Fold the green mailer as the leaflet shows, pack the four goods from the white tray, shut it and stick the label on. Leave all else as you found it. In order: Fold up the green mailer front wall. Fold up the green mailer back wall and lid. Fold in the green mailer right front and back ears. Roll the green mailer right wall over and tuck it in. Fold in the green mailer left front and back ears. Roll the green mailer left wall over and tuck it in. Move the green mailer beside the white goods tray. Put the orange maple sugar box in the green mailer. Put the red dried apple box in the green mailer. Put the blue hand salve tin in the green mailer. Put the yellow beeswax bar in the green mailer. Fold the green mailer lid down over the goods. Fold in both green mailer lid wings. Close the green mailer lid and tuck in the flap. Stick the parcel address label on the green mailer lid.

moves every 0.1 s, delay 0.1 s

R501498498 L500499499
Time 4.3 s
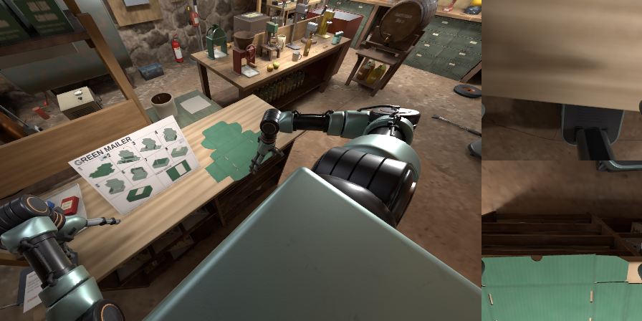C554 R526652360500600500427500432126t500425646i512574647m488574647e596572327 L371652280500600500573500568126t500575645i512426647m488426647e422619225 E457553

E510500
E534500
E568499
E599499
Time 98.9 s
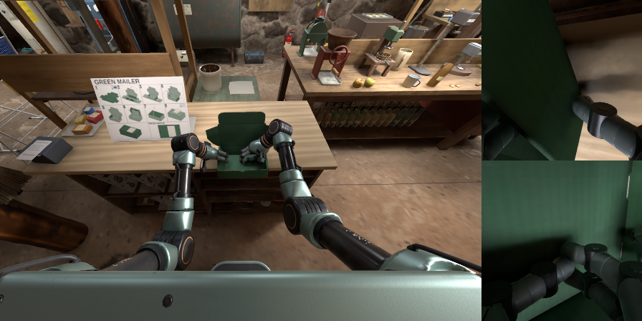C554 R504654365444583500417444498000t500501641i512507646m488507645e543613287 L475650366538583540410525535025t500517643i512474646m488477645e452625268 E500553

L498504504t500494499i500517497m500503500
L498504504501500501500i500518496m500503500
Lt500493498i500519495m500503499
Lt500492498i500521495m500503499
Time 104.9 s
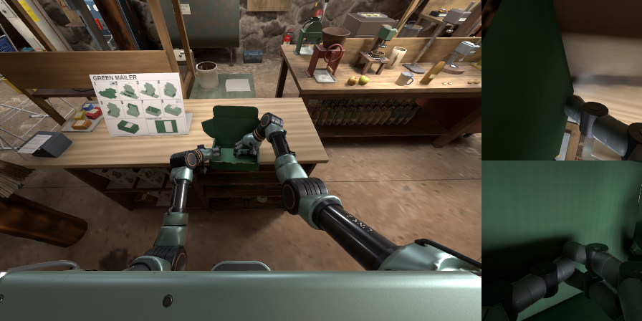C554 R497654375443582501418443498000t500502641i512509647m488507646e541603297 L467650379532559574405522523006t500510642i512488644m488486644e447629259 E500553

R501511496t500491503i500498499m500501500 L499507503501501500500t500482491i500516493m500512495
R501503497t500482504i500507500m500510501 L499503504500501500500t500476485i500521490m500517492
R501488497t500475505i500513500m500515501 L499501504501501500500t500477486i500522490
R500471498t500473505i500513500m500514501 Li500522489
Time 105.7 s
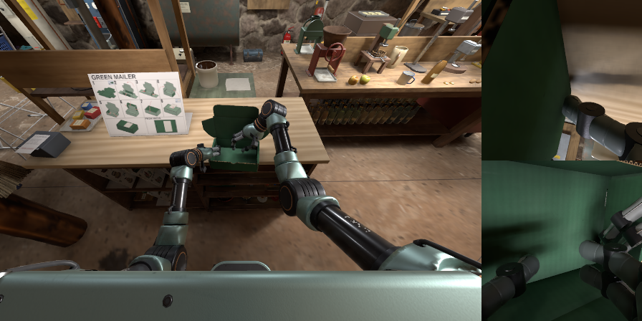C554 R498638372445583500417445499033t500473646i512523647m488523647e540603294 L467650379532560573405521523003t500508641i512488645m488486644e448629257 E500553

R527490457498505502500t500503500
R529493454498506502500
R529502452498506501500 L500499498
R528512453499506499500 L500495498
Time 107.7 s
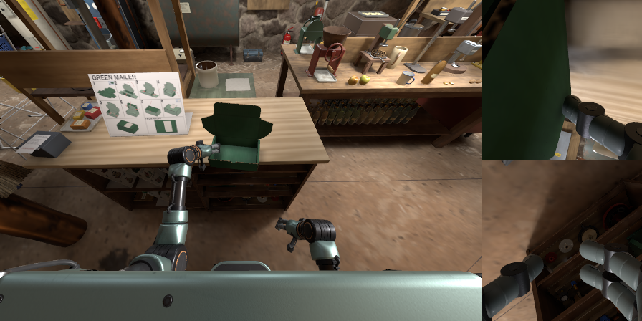C554 R549688292484595526418472549030t500476646i512523647m488523647e556624200 L467645379532560574405521524003t500508642i512489645m488486644e448628258 E500553

R526532464502510494500
R526532463501510494500
R519523473501507495500
R508510487
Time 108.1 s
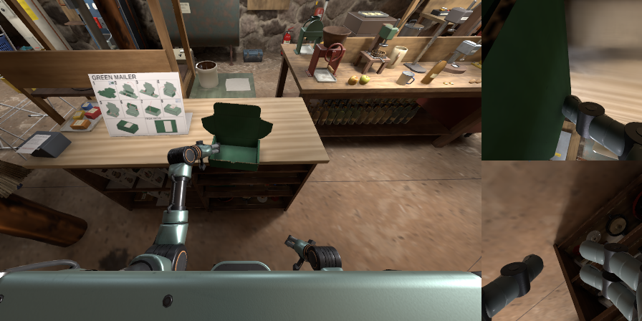C554 R559701277495596529423478560030t500476646i512523647m488523647e563616188 L467645379532560574405521524003t500508642i512489645m488486644e448628258 E500553

R501501497500501499500
hold
hold
R500500500
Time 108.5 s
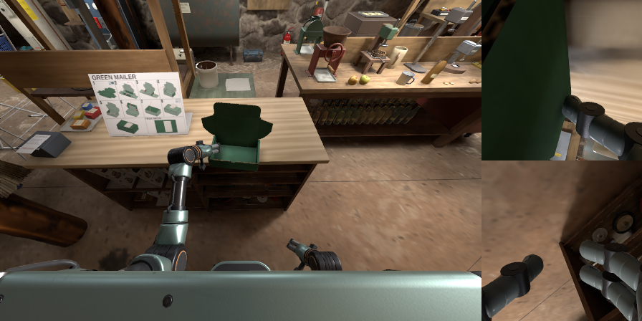C554 R560702276497596529424479561030t500476646i512523647m488523647e564615186 L467645379532560574405521524003t500508642i512489645m488486644e448628258 E500553

hold
hold
R500499499 L500498497
L500497496
hold
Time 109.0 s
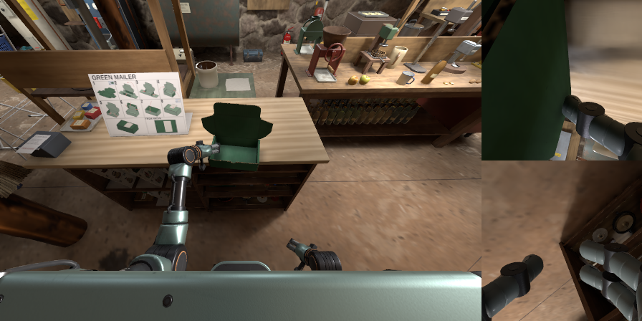C554 R560702276497596529424479561030t500476646i512523647m488523647e564615186 L467645378532560574405521524003t500508642i512489645m488486644e448628258 E500553

hold
Li500523488
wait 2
B500504500
B500511499
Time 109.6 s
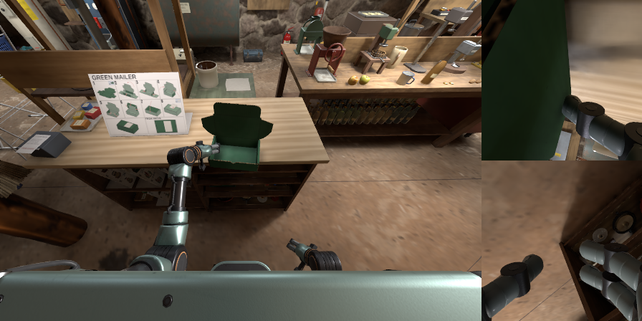C554 R560702276497596529424479561030t500476646i512523647m488523647e564615186 L467645378532560574405521524003t500508642i512489645m488486644e448629258 E500553

B500519499
B500526499
L496499499 B500533498
B501539498
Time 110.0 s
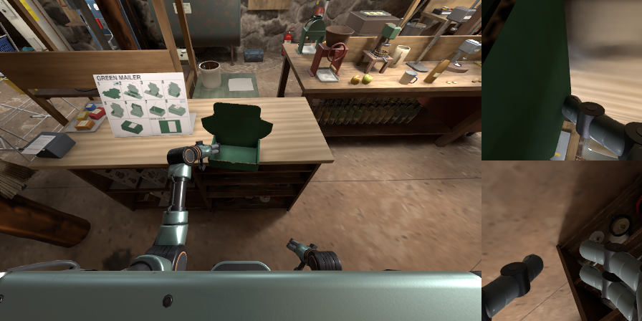C554 R560702276497596529424479561030t500476646i512523647m488523647e565615186 L466645378532560574405521524003t500508642i512489645m488486644e449629258 E500553

B501545498
B500550498
B500556497
B501560497
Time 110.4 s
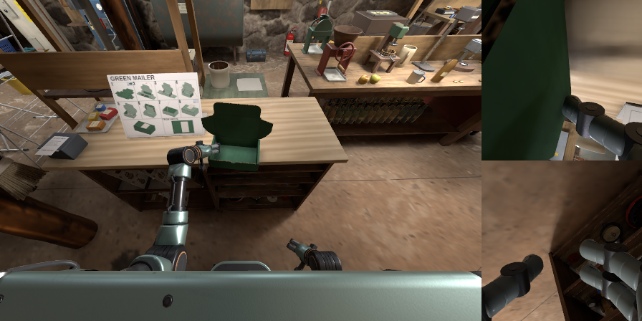C554 R560702276497596529424479561030t500476646i512523647m488523647e566615186 L466645378532560574405521524003t500508642i512489645m488486644e450629258 E500553

B501564496
B501569496
B501570496
B501575497
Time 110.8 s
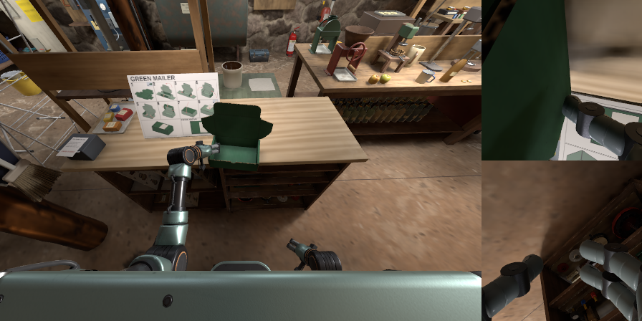C554 R560702276497596529424479561030t500476646i512523647m488523647e568615186 L467645378532560574405521524003t500508642i512489645m488486644e451629258 E500553

B501576496
Lt500480488i500524487 B501575496
B501575496
B501575496
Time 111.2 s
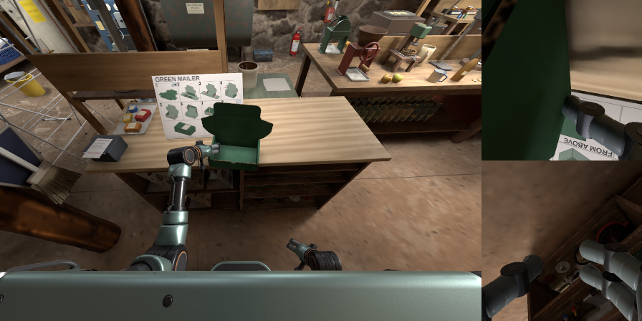C554 R561702276497596529424479561030t500476646i512523647m488523647e568615186 L467645378532560574405521524003t500508642i512489645m488486644e452629258 E500553

B501573496
B500571497
B500569497
B501568496
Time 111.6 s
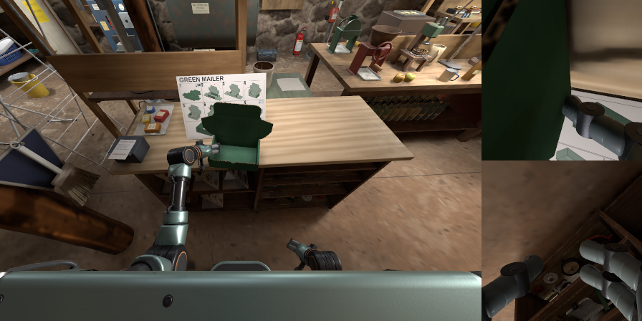C554 R561702276497596529424479561030t500476646i512523647m488523647e565615186 L467645378532560574405521524003t500508642i512489645m488486644e448629258 E500553

B501562496
B501558497
B500552498
B500548498
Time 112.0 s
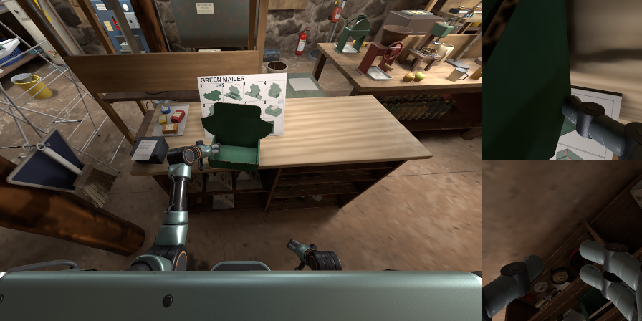C554 R561702276497596529424479561030t500476646i512523647m488523647e568615186 L467645378532560574405522524003t500508642i512489645m488486644e451629258 E500553

B500542498
B501535498
B501528498
B500521499
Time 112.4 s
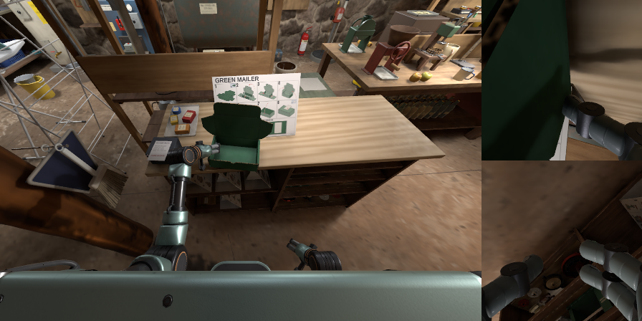C554 R561702276497596529424479561030t500476646i512523647m488523647e565615186 L467645378532559574405522524003t500508642i512489645m488486644e449629258 E500553

B500514499
hold
hold
hold
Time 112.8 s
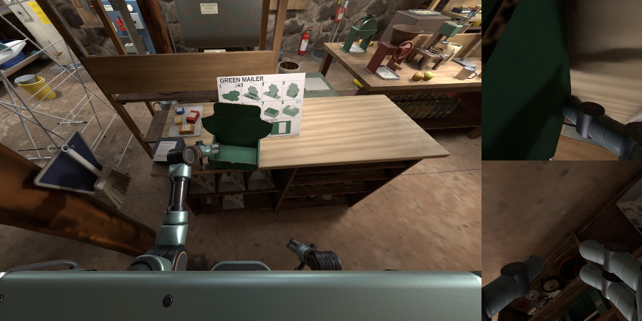C554 R561702276497596529424479561030t500476646i512523647m488523647e565615186 L467645378532559574405521524003t500508642i512489645m488486644e448629258 E500553

hold
hold
hold
L493500503499500500500
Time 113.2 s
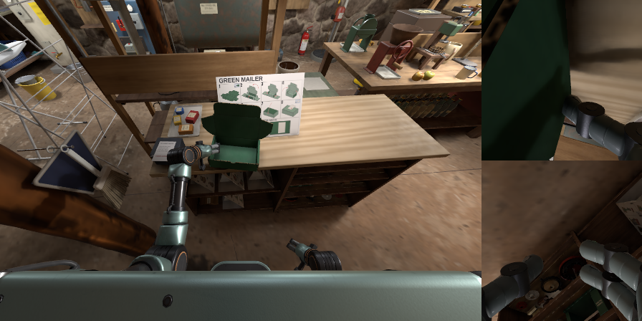C554 R560702276497596529424479561030t500476646i512523647m488523647e564615186 L467645378532560574405521524003t500508642i512489645m488486644e448629258 E500553

L488501507498500499500
L486501509497500499500
L486501509497500499500
L486500509497500499500
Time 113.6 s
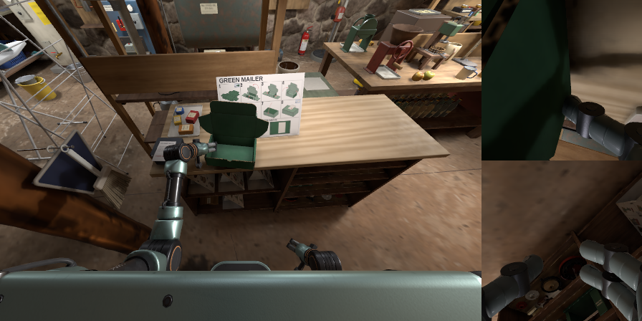C554 R560702276497596529424479561030t500476646i512523647m488523647e564615186 L462646381532562572405522523003t500508642i512489645m488486644e443628261 E500553

L486501509497501499500
L488504507498501499500
L491507505499500499500t500482490i500523487m500516493
L495508502t500481490
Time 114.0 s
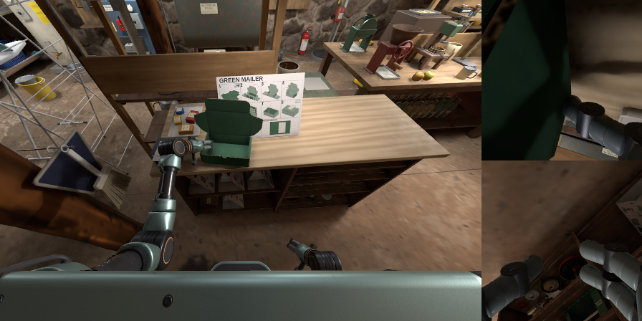C554 R561702276497596529424479561030t500476646i512523647m488523647e564615186 L457647385533564569406524523003t500508642i512489645m488486644e437626266 E500553

L499506501t500484492i500521489m500514495
L500503499500500500500t500481489i500523487m500517493
Lt500479488i500524486m500518492
Lt500477487i500526486m500520491
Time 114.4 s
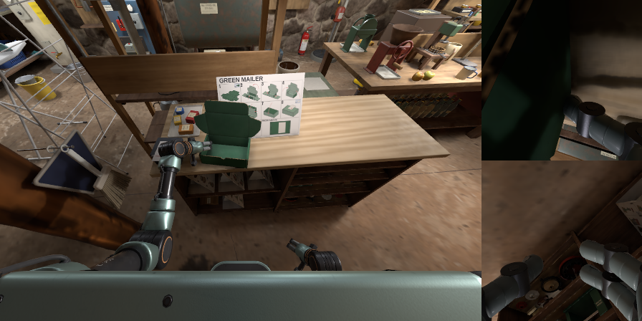C554 R560702276497596529424479561030t500476646i512523647m488523647e564615186 L456650386533564569406525523004t500508642i512489645m488486644e436626267 E500553

hold
Lt500482491i500520490m500515494
Lt500494497i500507497m500505498
Lt500501500i500499500m500499500
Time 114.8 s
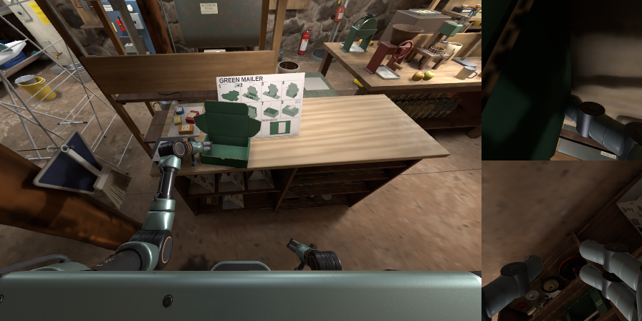C554 R560702276497596529424479561030t500476646i512523647m488523647e564615186 L456650386533564569406525523003t500508642i512489645m488486644e436626267 E500553

Lt500502500i500498500m500498500
Lt500503500i500497500m500497500
Lt500504500i500496500m500496500
Lt500517502i500486501m500487501
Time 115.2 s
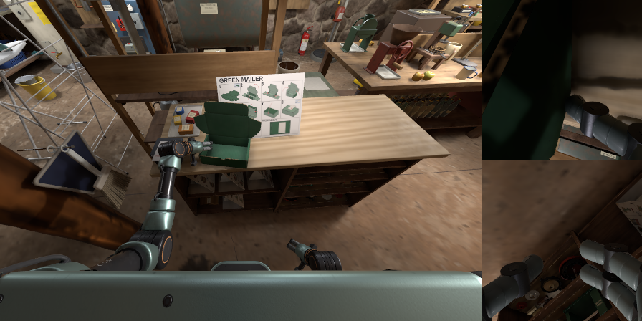C554 R560702276497596529424479561030t500476646i512523647m488523647e564615186 L456650386533564569406525523009t500511643i512487645m488483645e436626267 E500553

Lt500525502i500478501m500478501
Lt500530502i500473501m500472501
Lt500528501i500473500m500473501
Lm500484500
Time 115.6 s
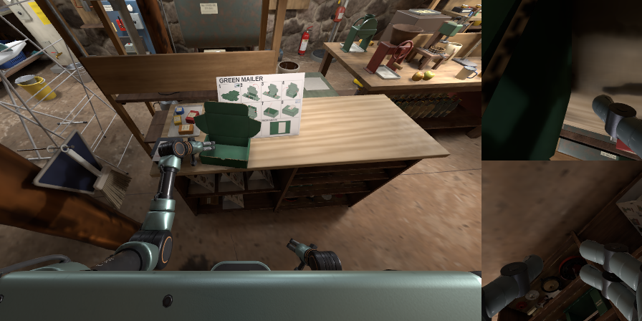C554 R560702276497596529424479561030t500476646i512523647m488523647e564615186 L456650386533564569406525523061t500539645i512462647m488459647e436626267 E500553

Lt500510500
Lt500505500
Li500498500
Lt500503500
hold
L500499499t500503499
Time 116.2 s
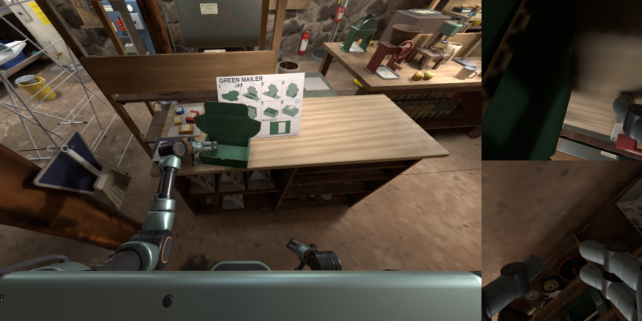C554 R560702276497596529424479561030t500476646i512523647m488523647e564615186 L456650386533564569406524523088t500552646i512448647m488448646e436626267 E500553

L500496499
L500490499
L500477500t500500501
L500466500t500499500
L500461499t500498500
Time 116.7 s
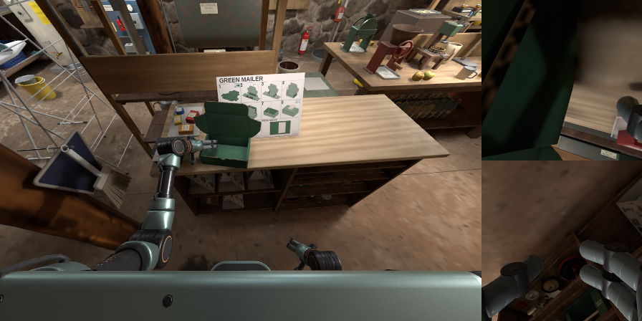C554 R561702276497596529424479561030t500476646i512523647m488523647e564615186 L456646386533564569406525523091t500555645i512448647m488448646e436626268 E500553

L498462496499499500500
L485467485495496501500
L472475472491492502500
L463481465488489503500
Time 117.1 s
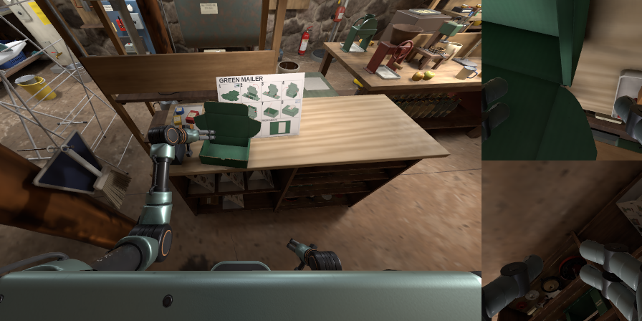C554 R560702276497596529424479561030t500476646i512523647m488523647e564615186 L456632385532565569405525521089t500553645i512448647m488448646e435624271 E500553

L460484463488488503500
L459488464488488502500
L459493465488488501500
L457497465487488501500
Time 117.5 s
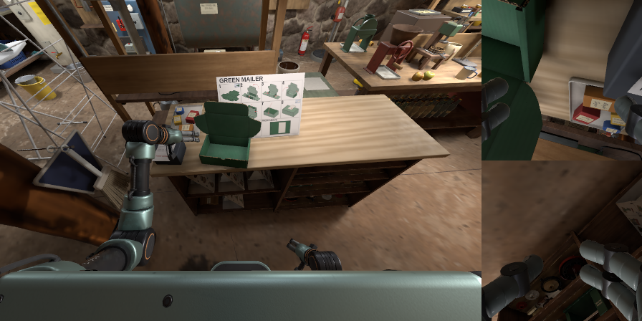C554 R561702276497596529424479561030t500476646i512523647m488523647e564615186 L438624369518577561403523500089t500553645i512448647m488448646e422624268 E500553

L456500466487489502500
L455502467488489502500
L455504468488489502500
L455506470488490501500
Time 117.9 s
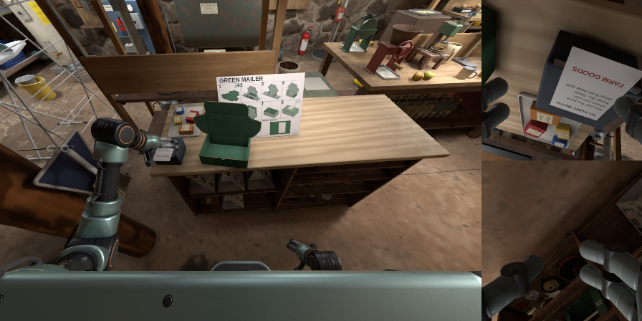C554 R561702276497596529424479561030t500476646i512523647m488523647e564615186 L419624355507587548404519480089t500553645i512448647m488448646e401617262 E500553

L454508471488489501500
L454510473489490501500
L454512474490490502500
L454513475490490502500
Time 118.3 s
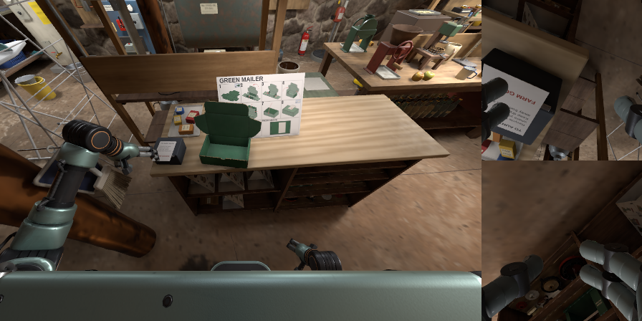C554 R561702276497596529424479561030t500476646i512523647m488523647e564615186 L403628345500593536407513465089t500553645i512448647m488448646e380604253 E500553

L454514476489490501500
L455515477490491501500
L456515478491491502500
L472509486494494501500
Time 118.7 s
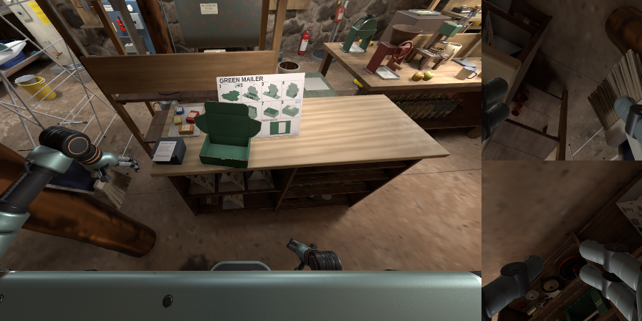C554 R561702276497596529424479561030t500476646i512523647m488523647e564615186 L381635333494598519414504449089t500553645i512448647m488448646e368588245 E500553

L490502494
hold
hold
hold
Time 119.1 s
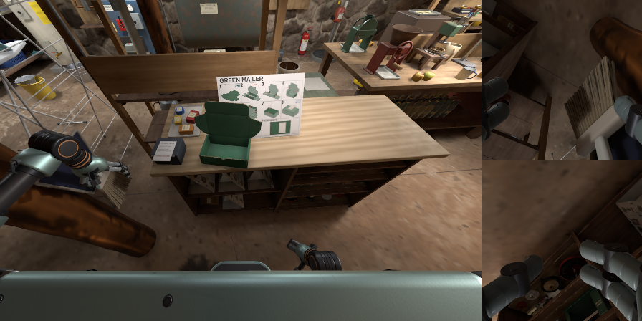C554 R561702276497596529424479561030t500476646i512523647m488523647e564615186 L373637330492599513417501444089t500553645i512448647m488448646e365582243 E500553

hold
L502499500
hold
hold
